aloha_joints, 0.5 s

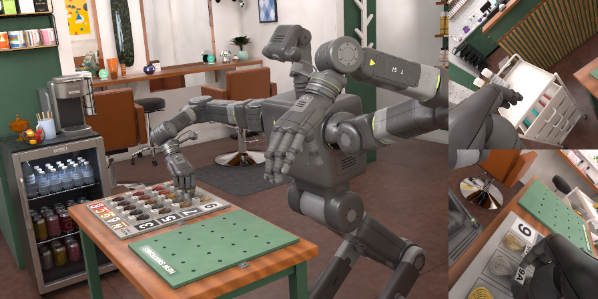R joints 89 85 -89 123 118 -65 -60, 323 -272 878, 0 0 -100, 0 100 0, 13, tips 15 27 124, 15 65 126, 7 45 63, -10 42 56, -22 41 51. L joints 3 111 30 98 105 -76 19, 439 433 1149, 0 0 -100, -100 0 0, 96, tips 15 12 123, 21 -106 124, 4 -106 125, -13 -107 122, -28 -104 102. Torso joints 226. Base. Camera 1007 1127 1430, -50 -83 -26, -84 53 -8
[0.044, 1.944, 0.522, 1.715, 1.826, -1.320, 0.331, 1.00, 0.015, 0.012, 0.123, 0.021, -0.106, 0.124, 0.004, -0.106, 0.125, -0.013, -0.107, 0.122, -0.028, -0.104, 0.102, 1.557, 1.479, -1.546, 2.145, 2.063, -1.128, -1.044, 0.14, 0.015, 0.027, 0.124, 0.015, 0.065, 0.126, 0.007, 0.045, 0.063, -0.010, 0.042, 0.056, -0.022, 0.041, 0.051, 0.226, 0.000, 0.000, 0.000]

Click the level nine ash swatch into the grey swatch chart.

[0.044, 1.944, 0.522, 1.715, 1.826, -1.320, 0.331, 1.00, 0.015, 0.012, 0.123, 0.021, -0.106, 0.124, 0.004, -0.106, 0.125, -0.013, -0.107, 0.122, -0.028, -0.104, 0.102, 1.562, 1.477, -1.517, 2.144, 2.150, -1.107, -1.063, 0.21, 0.015, 0.022, 0.124, 0.015, 0.071, 0.126, 0.006, 0.043, 0.073, -0.010, 0.041, 0.063, -0.021, 0.039, 0.055, 0.226, 0.000, 0.000, 0.000]
